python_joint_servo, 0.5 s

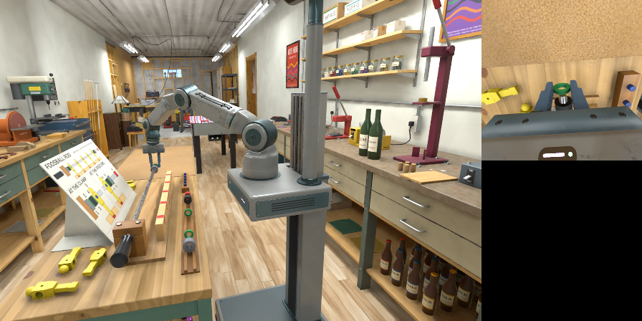R joints 44 62 -15 59 16 61 35, 483 -523 72, 1 1 -100, -100 7 -1, 29. Torso joints 590. Base. Camera 408 988 457, -25 -93 -25, -96 27 -3
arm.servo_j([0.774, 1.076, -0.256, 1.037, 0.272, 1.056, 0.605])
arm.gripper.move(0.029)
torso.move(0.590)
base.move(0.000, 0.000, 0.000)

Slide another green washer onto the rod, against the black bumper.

arm.servo_j([0.761, 1.065, -0.260, 1.063, 0.269, 1.048, 0.612])
arm.gripper.move(0.000)
